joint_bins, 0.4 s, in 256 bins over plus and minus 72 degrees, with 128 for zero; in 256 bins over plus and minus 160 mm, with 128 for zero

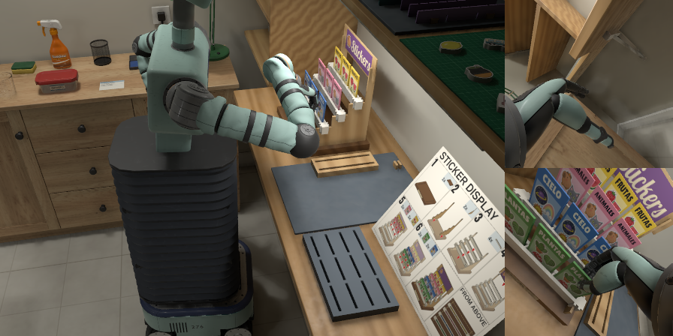R joints 75 29 -60 124 87 -129 128, 407 20 996, 2 1 -100, 98 22 3, 10, tips 12 28 105, 18 51 105, 3 50 105. L joints -45 51 -49 112 -57 -99 169, 66 377 729, 47 33 -82, -67 -48 -57, 81, tips 13 10 103, 18 -89 104, 3 -90 105. Torso joints 252. Base. Camera 172 -1349 1844, 4 79 -62, 100 -5 -1

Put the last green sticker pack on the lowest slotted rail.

129 128 128 128 129 128 128 31 128 128 128 128 128 128 128 128 128 128 128 128 128 128 128 128 255 128 128 128 128 128 128 128 128 128 128 128 128 128
